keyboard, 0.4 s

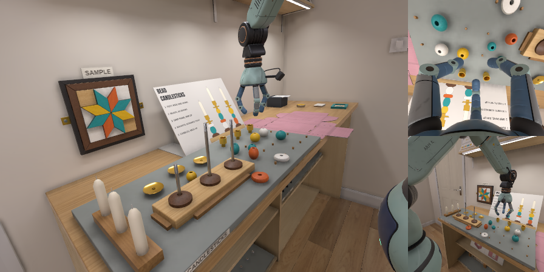R 167 153 720, 0 100 -1, -88 -1 -47, 51, tips 0 -35 146, 28 16 146, -28 16 146. Base. Camera 1109, -3 31 95, 100 9 0

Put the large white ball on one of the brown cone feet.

> d36 f29 w55 q3
